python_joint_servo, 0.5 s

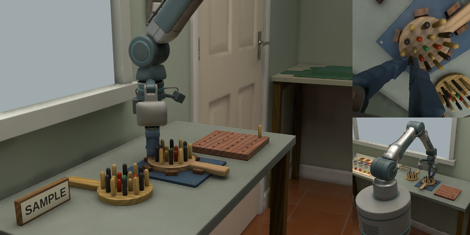R joints 6 62 77 0 41 -33, 678 -73 860, -1 0 -100, -44 90 1, 8. Torso joints 282. Base. Camera 236 839 1200, 37 -90 -25, -93 -38 -2
arm.servo_j([0.113, 1.074, 1.352, 0.004, 0.719, -0.568])
arm.gripper.move(0.008)
torso.move(0.282)
base.move(0.000, 0.000, 0.000)

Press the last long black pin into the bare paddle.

arm.servo_j([0.113, 1.057, 1.368, 0.009, 0.717, -0.571])
arm.gripper.move(0.023)
